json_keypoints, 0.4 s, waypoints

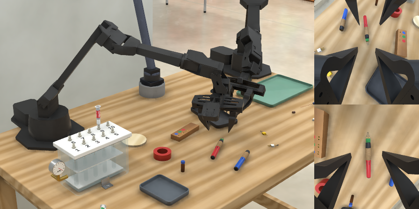R 455 -107 64, -6 16 -98, 84 54 4, 60. L 420 -6 82, 26 -68 -69, -92 -39 4, 34. Camera 1436 -1163 793, -70 58 -41, 64 77 0
{"right": {"points": [462.5, -126.5, 182.3, 421.4, -128.5, 62.7, 488.9, -85.5, 65.6]}, "left": {"points": [388.9, 75.2, 164.2, 395.4, -17.0, 82.9, 445.0, 4.3, 80.7]}}

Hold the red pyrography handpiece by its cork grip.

{"right": {"points": [464.0, -127.7, 178.3, 427.6, -126.9, 58.9, 485.8, -89.7, 61.4]}, "left": {"points": [388.3, 74.8, 163.5, 394.9, -17.3, 82.3, 444.4, 4.0, 80.1]}}
